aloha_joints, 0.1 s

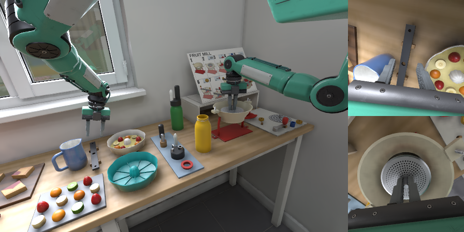R joints 13 -8 -14 90 -4 -104 35, 533 -96 140, 0 0 -100, -35 -94 0, 11. L joints 56 46 -87 53 -115 65 -152, 620 563 102, -6 30 -95, 20 -93 -30, 46. Torso joints 900. Base. Camera -135 365 440, 90 -22 -39, -27 -96 -8
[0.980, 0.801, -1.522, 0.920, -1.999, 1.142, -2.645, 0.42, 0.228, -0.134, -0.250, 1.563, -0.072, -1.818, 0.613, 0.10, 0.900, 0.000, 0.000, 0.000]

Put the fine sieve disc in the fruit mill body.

[0.980, 0.801, -1.522, 0.919, -1.999, 1.142, -2.645, 0.42, 0.216, -0.130, -0.248, 1.513, -0.071, -1.753, 0.614, 0.00, 0.900, 0.000, 0.000, 0.000]
